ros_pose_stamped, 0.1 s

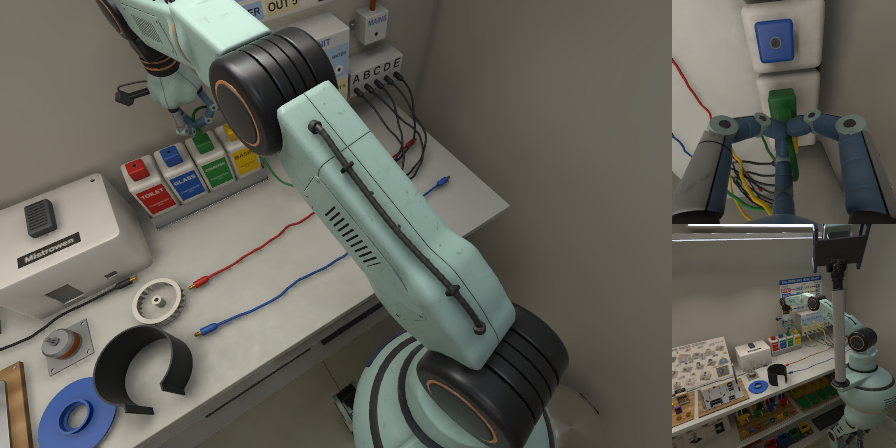R 662 140 205, 6 -4 -100, 82 -57 7, 0, tips 0 -4 131, 9 6 131, -8 4 131. Base. Head -32 58. Camera 26 173 696, 45 -28 -85, -53 -85 0
pose: {position: {x: 0.6621, y: 0.1395, z: 0.2048}, orientation: {x: 0.885, y: 0.465, z: 0.016, w: 0.031}}
gripper: {position: 0.0001}
thumb: {thumb_x: 0.0000, thumb_y: -0.0043, thumb_z: 0.1306}
index: {index_x: 0.0086, index_y: 0.0060, index_z: 0.1314}
middle: {middle_x: -0.0083, middle_y: 0.0044, middle_z: 0.1314}
base: {forward: 0.0000, left: 0.0000, turn_left: 0.000}
head: {pan: -0.557, tilt: 1.011}

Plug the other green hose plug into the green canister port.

pose: {position: {x: 0.6620, y: 0.1395, z: 0.1868}, orientation: {x: 0.885, y: 0.465, z: 0.011, w: 0.030}}
gripper: {position: 0.0000}
thumb: {thumb_x: 0.0000, thumb_y: 0.0025, thumb_z: 0.1267}
index: {index_x: -0.0039, index_y: -0.0019, index_z: 0.1237}
middle: {middle_x: 0.0041, middle_y: -0.0019, middle_z: 0.1239}
base: {forward: 0.0002, left: 0.0000, turn_left: 0.000}
